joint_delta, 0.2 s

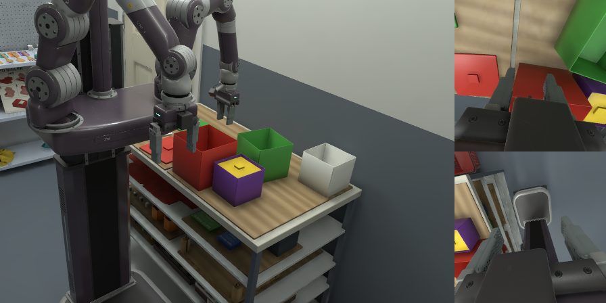R joints -30 15 5 118 0 42 30, 349 -19 1139, 0 0 -100, 0 -100 0, 94. L joints 104 12 53 95 0 19 -17, -18 496 973, 0 1 -100, 100 -4 0, 48. Torso joints 828. Base. Camera 1075 -558 1619, -63 63 -46, 67 74 9

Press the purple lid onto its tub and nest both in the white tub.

R498496500504499499503500 L504501499499503501493500 B492500500
